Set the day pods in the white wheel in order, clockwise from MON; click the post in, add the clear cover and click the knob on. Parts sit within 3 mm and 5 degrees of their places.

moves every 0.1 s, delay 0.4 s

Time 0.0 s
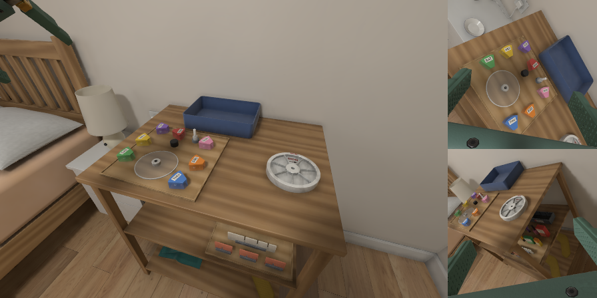C537 R639535264455534583588531535110e624551169 L422518338503566575584458534110e372506247 E524537

hold
B501502500
B502508501
L499500500 B504517502
R498499501 B507526502
B509533503
B510540504
B512547504
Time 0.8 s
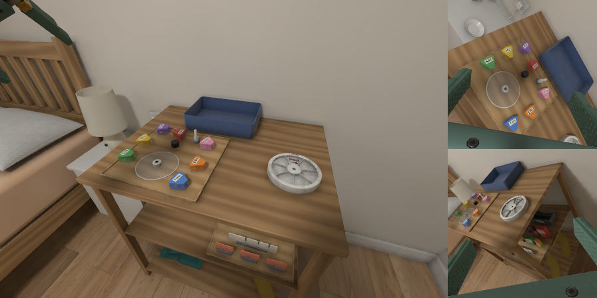C537 R639535265455534583588531535110e624551169 L421517338502566575584458534110e372506247 E524537

B514554504
B515558505
B516563506
B517566506
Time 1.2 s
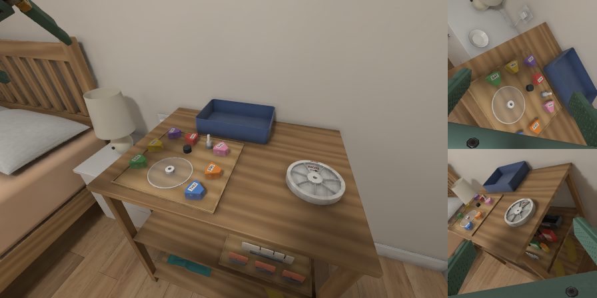C537 R639535265455534583588531535110e626551168 L421517338502566575584458534110e374506246 E524537

B518568506
B518568506
B518570506
B517568506
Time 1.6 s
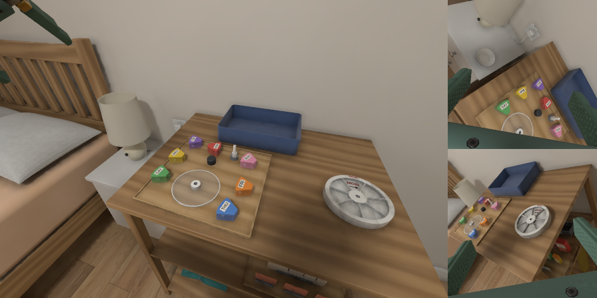C537 R639535265455534583588531535110e627551167 L421517338503566575584458534110e375506245 E524537

B517566506
B516561506
B515558505
B513553505
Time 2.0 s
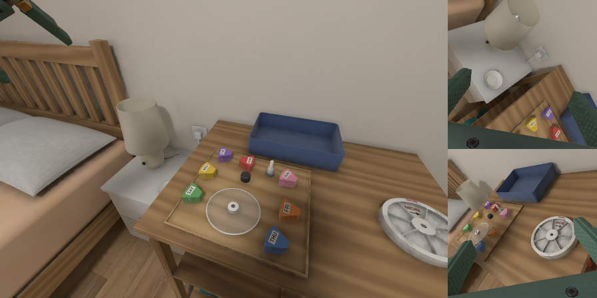C537 R639535265455534583588531535110e627551167 L422517338503566575584458534110e375506245 E524537

B512546504
B511540504
B509533503
B506525502
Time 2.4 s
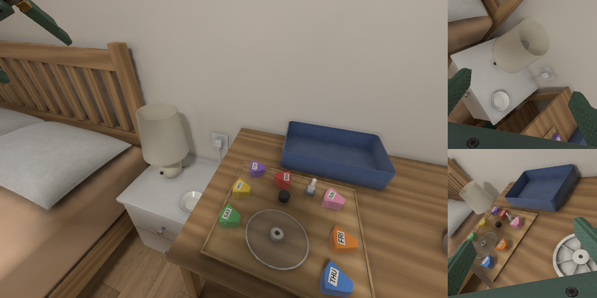C537 R639535265455535583588531535110e627551167 L422518337503566575584458534110e375506245 E524537

B504517501
hold
hold
hold
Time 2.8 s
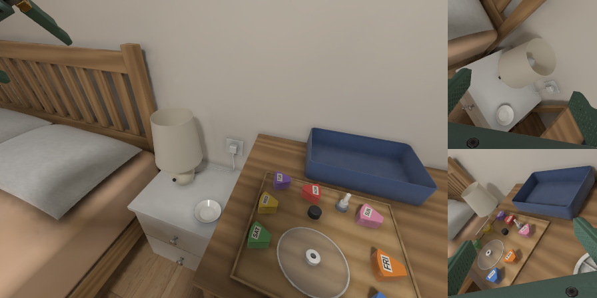C537 R639535264455535583588531535110e626551168 L422518338503566575584458534110e373506246 E524537

hold
hold
hold
hold
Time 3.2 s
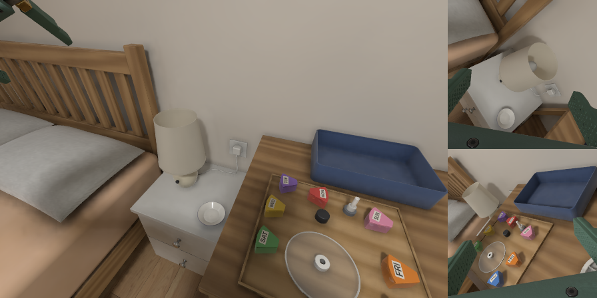C537 R639535265455534583588531535110e624551169 L422517338503566575584458534110e372506247 E524537

E496500
E478503
E447507
E413511
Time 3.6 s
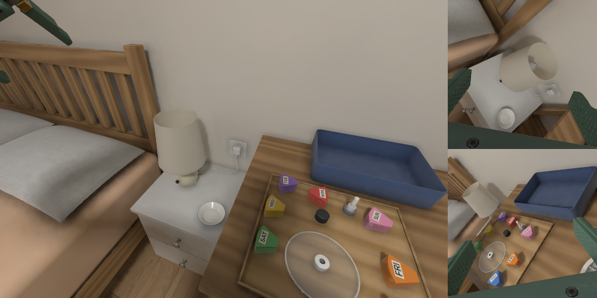C537 R639535265455534583588531535110e624551169 L422518338503566575584458534110e372506247 E524537

E385514
E371515
E373515
E391513
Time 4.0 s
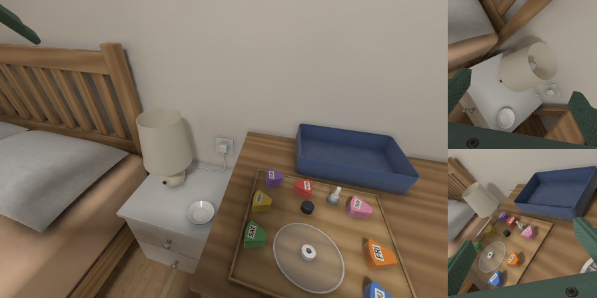C538 R633535281446534576583531545110e631551185 L409517327493566575579458544110e371506231 E517538

E424509
hold
hold
hold
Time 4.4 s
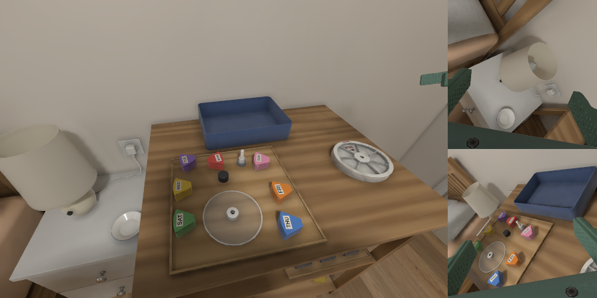C542 R587533343414534538549531582110e634550259 L371516268456566561546458578110e387504166 E486542

hold
hold
hold
hold
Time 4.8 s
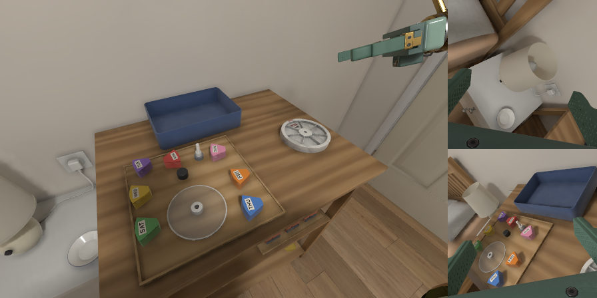C543 R563533358408534521532531590110e626549285 L366515242445566551530458586110e401504146 E475543

hold
R500501500499500500500
R499504501497501501500
R499508501495502501500e498507502
R498512502494502502500e497512502
R495514503492502502500e496512503
R492518504490502502500e495513504
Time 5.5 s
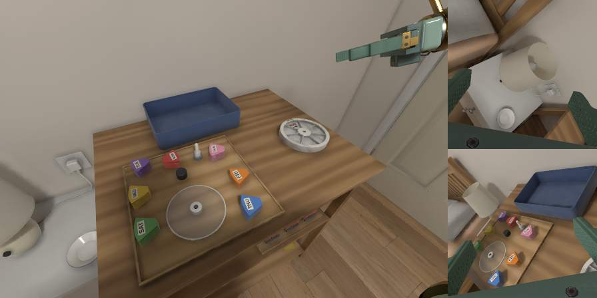C543 R563533358408535520532532589110e625549285 L365515242445566551529458586110e402504145 E475543

R488520503489502503500e493516506
R484522503487501503500e491518508
R478523503486500503500e488518511
R471524503485500502500e485519514
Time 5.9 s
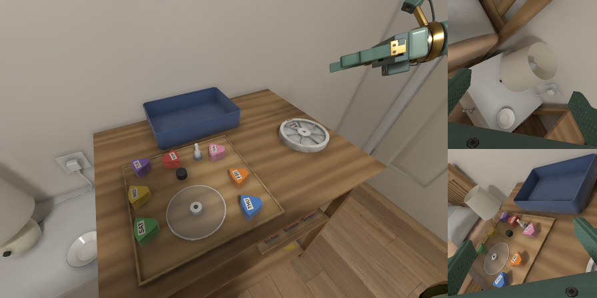C543 R561539360408534519533542584110e624553286 L365515242445566551529458586110e401504145 E475543

R464522501484499502500e482518517
R457521499484497501500e479517520
R449518497485496500500e475514523
R443515494486494498500
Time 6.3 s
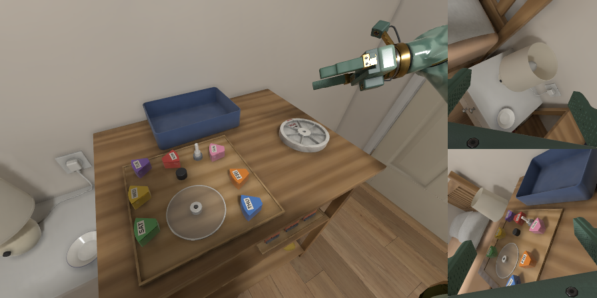C543 R553549361407533513532559574110e620560289 L365515242445566551529458586110e402504145 E475543

R438511489486493496500
R435507485488493493500e467501529
R433504481490493491500e465494530
R434502477492493489500e463488529
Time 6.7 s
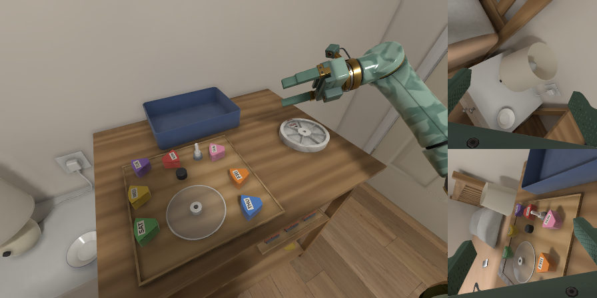C543 R532557361406535500528575560110e611567298 L366515242445566551529458586110e402504145 E475543

R437500474495493487500e462481528
R441500472498494485500e462475527
R447501471501496483500e464471524
R454501472503497482500e464466520
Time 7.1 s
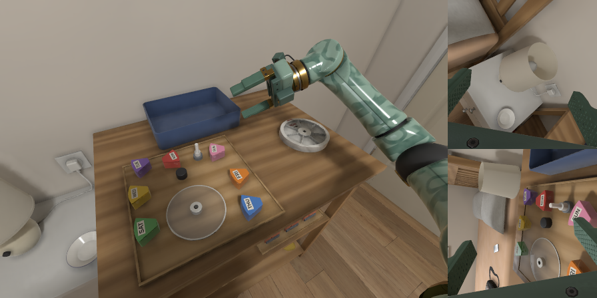C543 R504560354412544484531581549110e597568310 L366515242445566551529458586110e402504145 E475543

R461502475506499482500e466462516
R469503479508501482500e469459512
R477505485510503483500e473459508
R484505491511505484500e476459504
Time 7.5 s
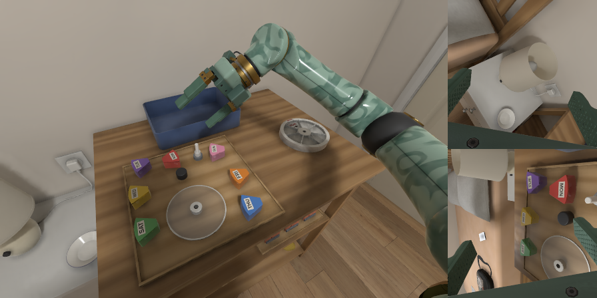C543 R480561342426563476545573551110e581558322 L366515242445566551529458586110e402504145 E475543

R489504495512506485500e478461501
R494503500513506486500e479462498
R498502504513507488500e485463495
R501500507512507490500e487468494
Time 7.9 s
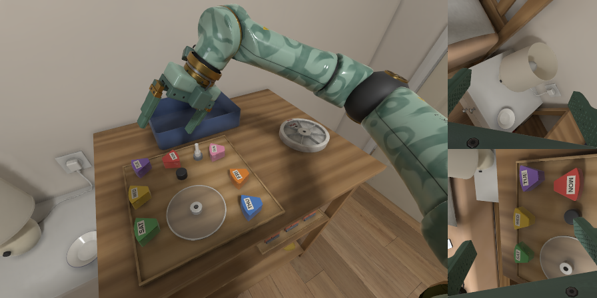C543 R467563334445582486563552557110e567541327 L366515242445566551529458586110e402504145 E475543

R503498508511507491500e490471493
R504498508510506493500e492475493
R504497508509505495500e493481494
R503497506506504496500e495488496
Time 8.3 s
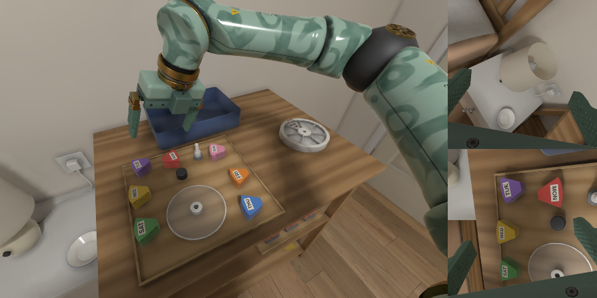C543 R465564335462592508577527557110e559524327 L365515242445566551529458586110e402504145 E475543

R503498505504503497500e496492497
Re499494498
hold
hold
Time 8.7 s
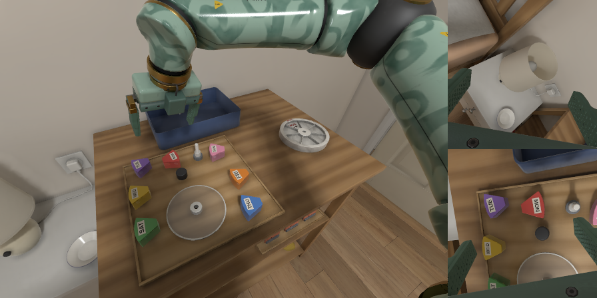C543 R466564339472593523584512553110e555514324 L365515242445566551529458586110e402504145 E475543

hold
R496509504498500498460
R492519508495500495460
R489533511491499491460
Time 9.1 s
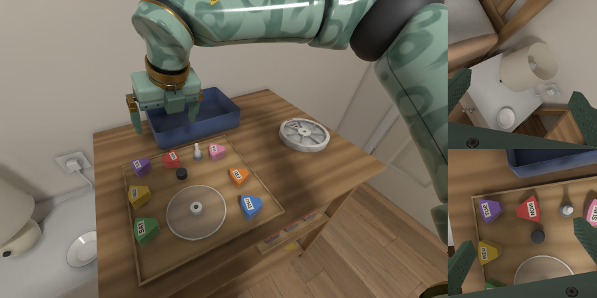C543 R467563339474593526585509552110e554511323 L366515242445566551529458586110e402504145 E475543

R488542511487499487486
R490544508486500487500
R494540504488500488500
R499531502493500492500
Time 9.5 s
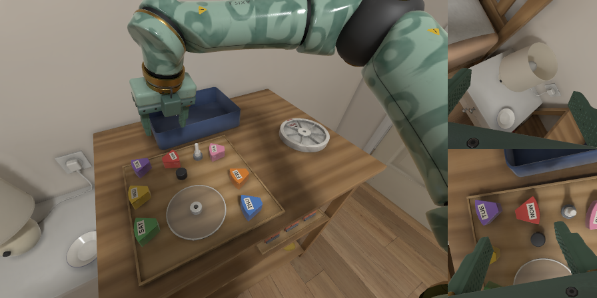C543 R464569342479595521585507552069e550513324 L366515242445566551529458586110e402504145 E475543

R500521500496500496500
R500510499498500498500
R500503500
hold
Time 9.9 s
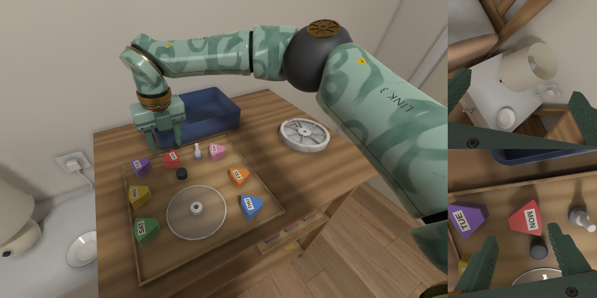C543 R461587345497600502586501551056e533522323 L366515242445566551529458586110e402504145 E475543

hold
hold
hold
R501498499
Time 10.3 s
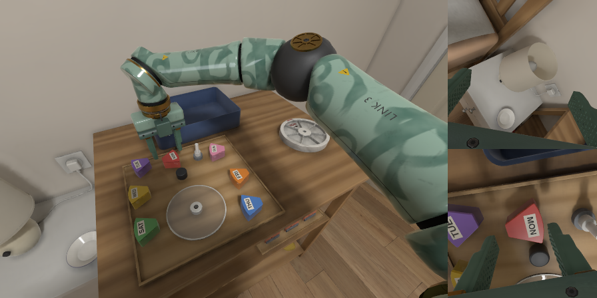C543 R461591345500600500586500551056e529526322 L366515242445566551529458586110e402504145 E475543

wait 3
R501508502501500500500
R501517504502500500500
R501520503
R500517501
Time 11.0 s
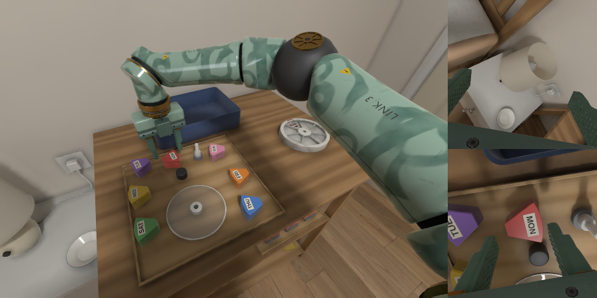C543 R461591345500600500586500551056e529526322 L366515242445566551529458586110e402504145 E475543

R500510499
hold
hold
R501499500500500500487
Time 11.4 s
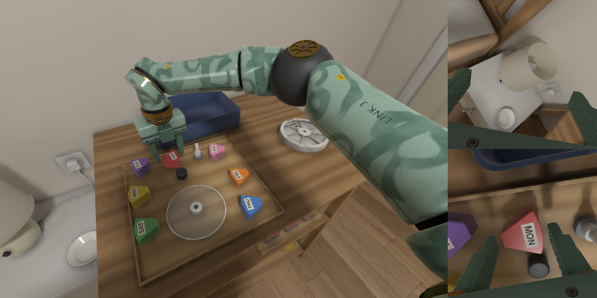C543 R461596346500600501586499551056e529529323 L366515242445566551529458586110e402504145 E475543

hold
hold
hold
R500498500
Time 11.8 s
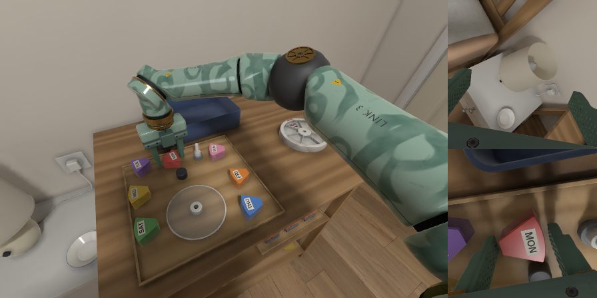C543 R461599346500600502586499551056e529530323 L366515242445566551529458586110e402504145 E475543

R500490500
R501479500501499501500
R505466502503494503500
R511458506506490505500
R526465514511486507500
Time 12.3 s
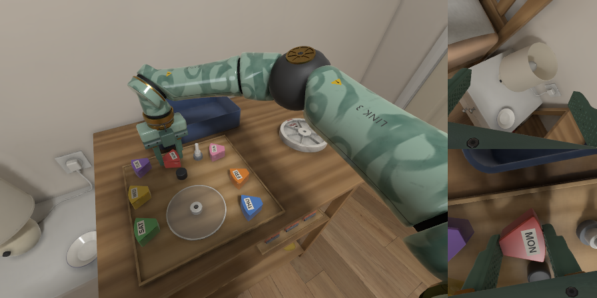C543 R461599346500600501586499551045e529530323 L366515242445566551529458586110e402504145 E475543

R542477522515483509500
R552489527517481507500
R555496527517480503500
R555499526514479497500
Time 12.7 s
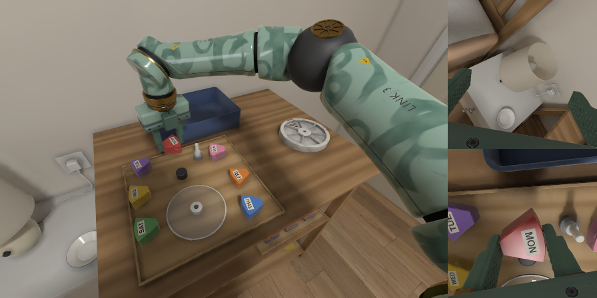C543 R465584348494600508580500560045e535522323 L366515242445566551529458586110e402504145 E475543

R556500525510479492500
R557500525507478489500
R558500525506478487500
R558500524506478487500
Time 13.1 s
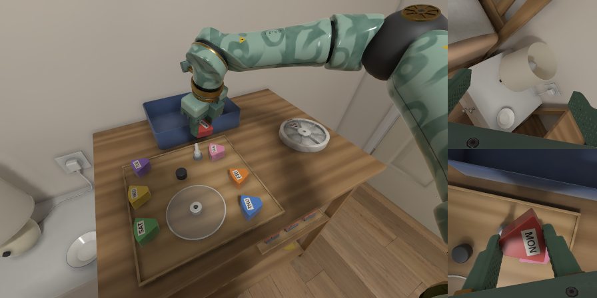C543 R487580359482594528560488579045e563519325 L366515242445566551529458586110e402504145 E475543

R557500524505477487500
R558500525503477486500e525499489
R558500524499479486500e518497490 Le500497499
R557500522493479488500
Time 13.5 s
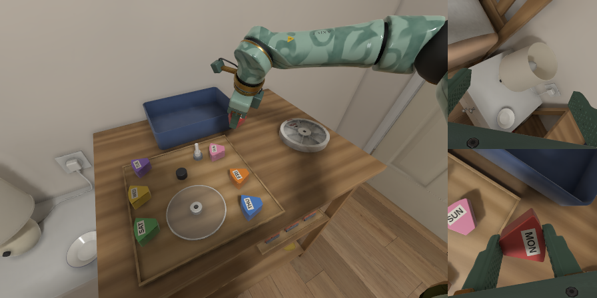C543 R511580370487593533528471592045e581519321 L366515242445566551529458586110e402504145 E475543

R556502520487479489500
R554504519483481492500e491505505
R550508516482483495500e483509511
R537517512486486497500e481512512
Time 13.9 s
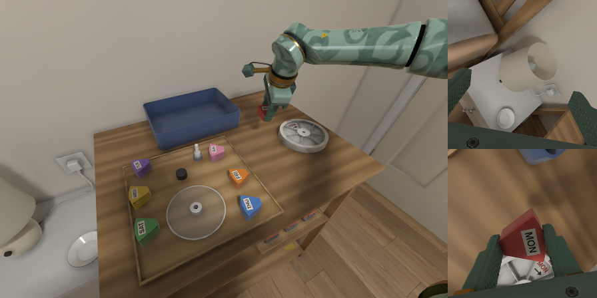C543 R536581381494595531491468594045e593520317 L365516242445566551529458586110e401504146 E475543

R521524507491489499500e485516510
R509523502496493499500e491514508
R503517501499496499500
R500508500
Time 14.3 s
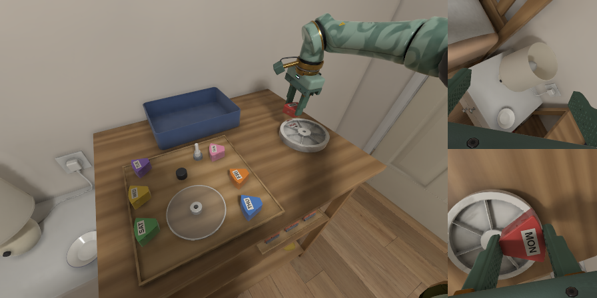C543 R559583388499600506464494593045e590521318 L366515242445566551529458586110e402504145 E475543

R500502499500500500500
hold
hold
R500500500
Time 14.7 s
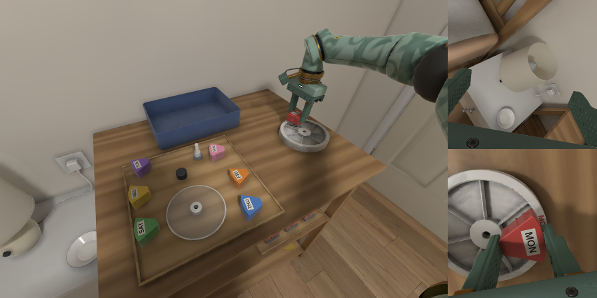C543 R563592389499600500455500589045e586526321 L365515242445566551529458586110e402504145 E475543

R500502499
R501504499500500499500
R501505499
R500505498501499499500
R500505498
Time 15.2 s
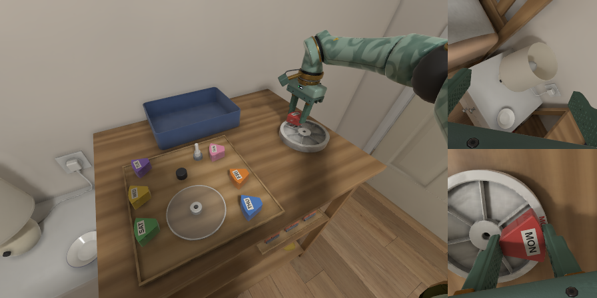C543 R563593389499600500455500589045e586527321 L365515242445566551529458586110e402504145 E475543

R501505499
R500505500
R500505500
hold
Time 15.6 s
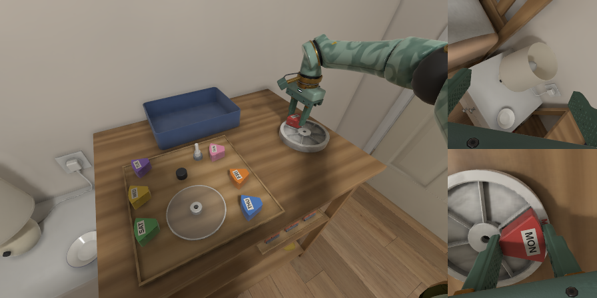C543 R563595389501600501454500589045e586528321 L365515242445566551529458586110e402504145 E475543

hold
R500500500500500500511
hold
hold
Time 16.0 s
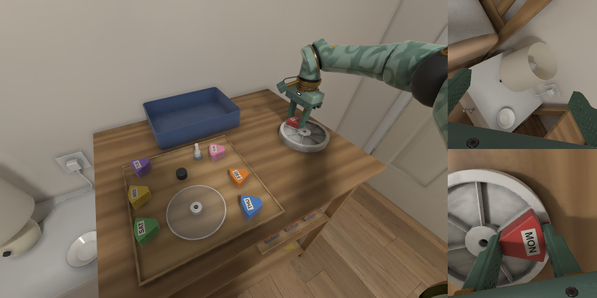C543 R563597389501600501454500589045e587529321 L365515242445566551529458586110e402504145 E475543

hold
R501498499
R501490499
R498481499
R487473495503495500500
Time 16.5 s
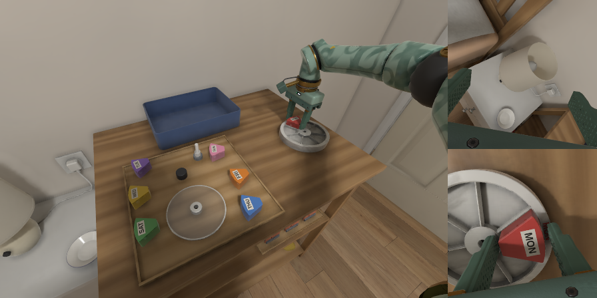C543 R563597389501600501454500589056e586529321 L365515242445566551529458586110e402504145 E475543

R473470491507490500500
R460475487513486501500
R450483483516483501500
R445489481517481500500
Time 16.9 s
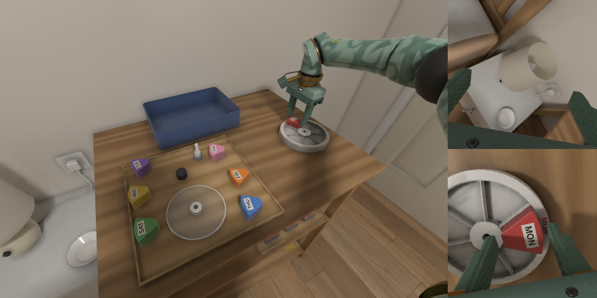C543 R562592389501600501454499589056e587527321 L365515242445566551529458586110e402504145 E475543

R444493481516479499500
R442496479512477499500
R443498478507476499500e480491508
R443500477503476497500
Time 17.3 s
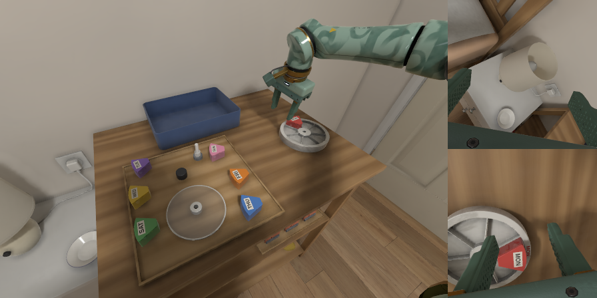C543 R544583383498598521435483574056e592521317 L365515242445566551529458586110e402504145 E475543

R443500476502475496500
R442500476501474496500
R443500476501474497500
R443500476502474497500
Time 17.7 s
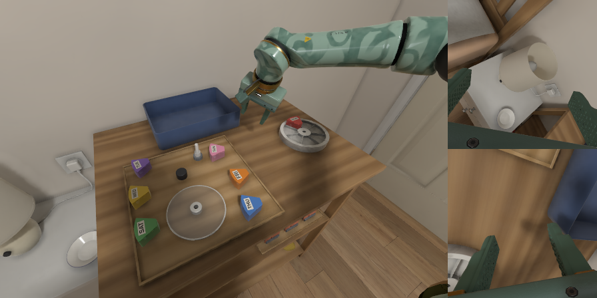C543 R519582374491593534414475545056e587519319 L365516242445566551529458586110e402504145 E475543

R444499476502475497500
R444499477502476497500
R444500477502476497500
R444502477503478496500
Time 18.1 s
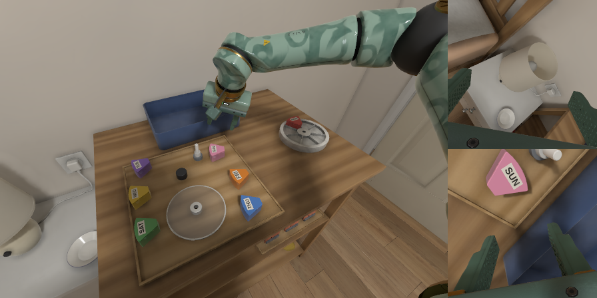C543 R494582364484594531402480509056e572516323 L365516242445566551529458586110e402504145 E475543

R444503476504479496500
R446507477505481495500
R450510479506484495500
R460513484506488497500
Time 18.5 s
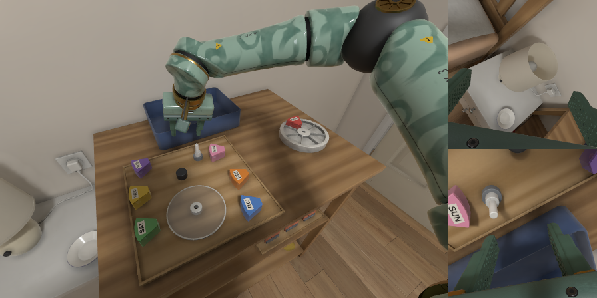C543 R470582354479594528405486473056e554516325 L365516242445566551529458586110e402504145 E475543

R471516489505491498500
R484515494503495499500
R493513497502497500500
R498507500
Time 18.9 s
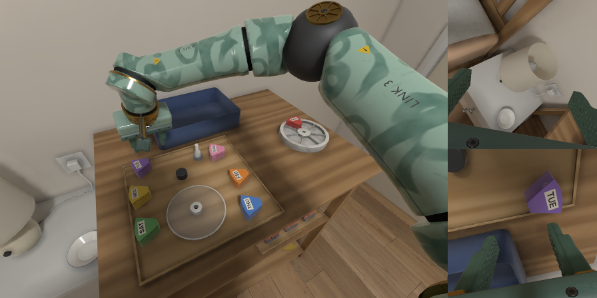C543 R447586345479593529414497449056e531517321 L365516242445566551529458586110e402504145 E475543

R500502500
hold
hold
R501506498501500500500
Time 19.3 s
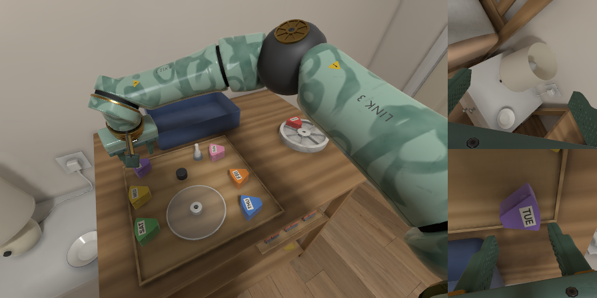C543 R441592343478592531418500442056e523521318 L365516242445566551529458586110e402504145 E475543

R502513496502499500500
R501515496
R501513499
R501508500
hold
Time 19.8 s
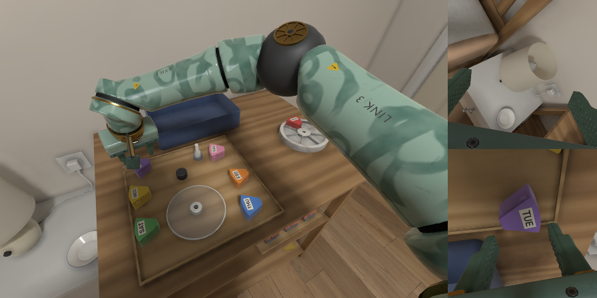C543 R441593343478592532418500442056e522522319 L365516242445566551529458586110e402504145 E475543

hold
hold
R500499500500500500488
hold
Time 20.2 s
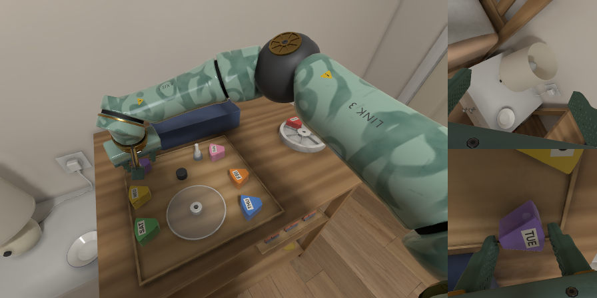C543 R441599342478592533419501441056e522525319 L365516242445566551529458586110e402504145 E475543

hold
R500499499500500500497
R500494499
R501485500500501501500
R508474502497505501496
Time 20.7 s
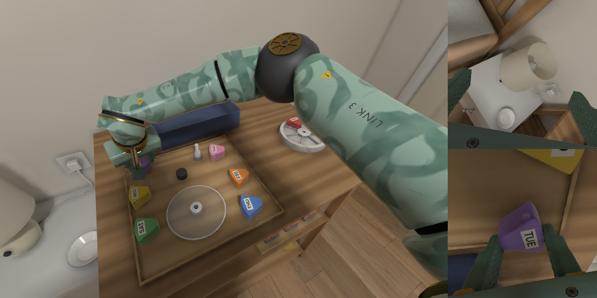C543 R441599342478592533419501441045e522525319 L365516242445566551529458586110e402504145 E475543

R520465507494512502508
R535466512492518504500
R549474517491523506500
R557483521491527508500
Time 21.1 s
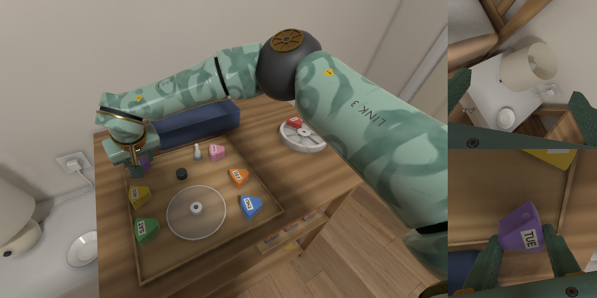C543 R441596342477592533419501442045e523523319 L365516242445566551529458586110e402504145 E475543

R559490523492530509500
R560495524494533509500
R561498524495535508500
R561499524495536508500
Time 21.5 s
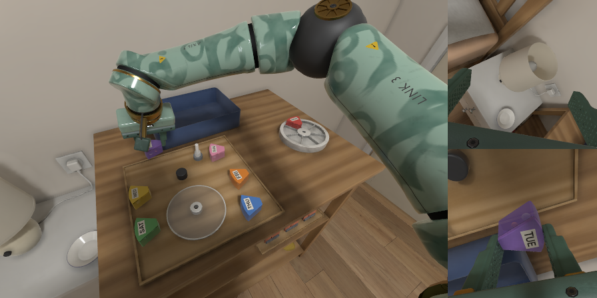C543 R455583347479594528407490464045e537516322 L365516242445566551529458586110e402504145 E475543

R562500524495538507500
R562501524495538507500
R561500524496538507500
R561500524496538507500
